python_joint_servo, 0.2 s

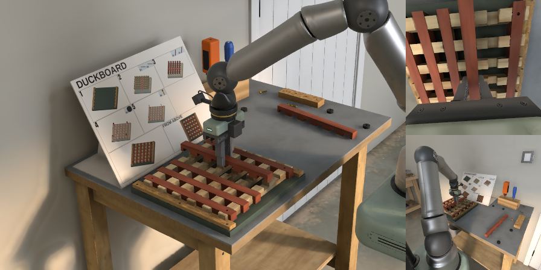R joints -55 27 -23 100 13 56 27, 444 310 69, -1 0 -100, 0 -100 0, 21. Torso joints 412. Base. Camera -463 1446 897, 58 -67 -46, -77 -64 -4
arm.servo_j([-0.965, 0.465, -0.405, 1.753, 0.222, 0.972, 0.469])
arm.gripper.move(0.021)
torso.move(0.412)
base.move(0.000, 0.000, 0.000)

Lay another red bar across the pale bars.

arm.servo_j([-0.958, 0.478, -0.400, 1.759, 0.228, 0.954, 0.462])
arm.gripper.move(0.000)
